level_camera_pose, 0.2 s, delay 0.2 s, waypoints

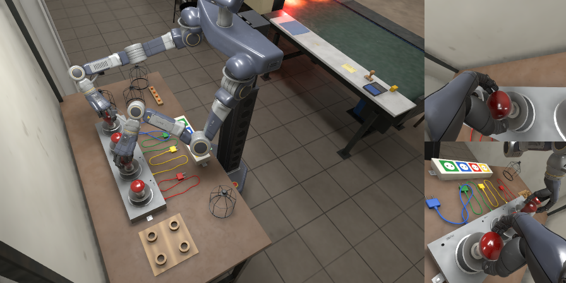R -461 965 912, 0 100 0, 82 0 -58, 61, tips 15 9 124, 24 85 126, 6 85 125, -10 41 66, -21 39 60. L -320 966 658, 0 100 0, 43 0 90, 61, tips 15 -9 124, 23 -85 125, 6 -85 125, -10 -40 66, -21 -39 60. Base. Camera 1117, 5 78 62, 100 -6 0
R385741478500600500582500442061t500500500i500500500m500500500r500500500l500500500 L420741414500600500543500590061t500500500i500500500m500500500r500500500l500500500 B500500500

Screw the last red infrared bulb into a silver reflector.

R385742478500600500581500442049t500504500i500494500m500495500 L420742415500600500543500590038t500495500i500507500m500508500r500500498
